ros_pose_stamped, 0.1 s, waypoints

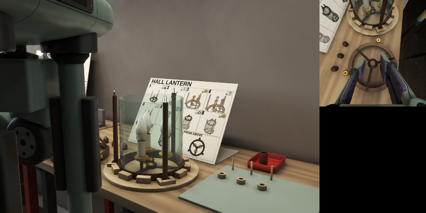R 603 74 132, -18 -47 -87, -93 36 0, 38. Base. Camera -378 -348 367, 98 12 -18, 12 -99 0
pose: {position: {x: 0.6032, y: 0.0737, z: 0.1325}, orientation: {x: 0.548, y: -0.796, z: 0.146, w: 0.213}}
gripper: {position: 0.0382}
base: {forward: 0.0000, left: 0.0000, turn_left: 0.000}

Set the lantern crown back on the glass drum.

pose: {position: {x: 0.6032, y: 0.0737, z: 0.1105}, orientation: {x: 0.549, y: -0.795, z: 0.146, w: 0.213}}
base: {forward: -0.0002, left: -0.0001, turn_left: 0.000}
